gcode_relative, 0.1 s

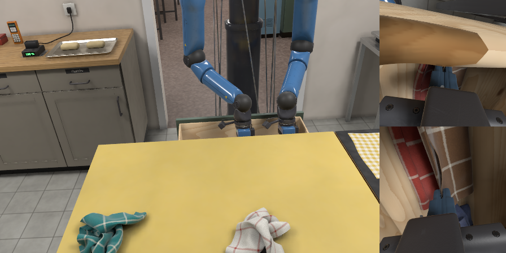R 345 -53 654, 27 0 -96, 96 -1 27, 3. L 342 125 653, 26 0 -97, 97 0 26, 4. Base. Camera 1492 -210 1547, -84 -4 -54, -1 100 -7

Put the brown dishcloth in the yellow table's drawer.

T1 G91 G1 X-4.0 Y0.2 Z-4.1 A0.0 B1.5 C0.0 S5.8
T2 G91 G1 X-4.2 Y0.0 Z-4.1 A0.0 B1.5 C0.0 S5.3
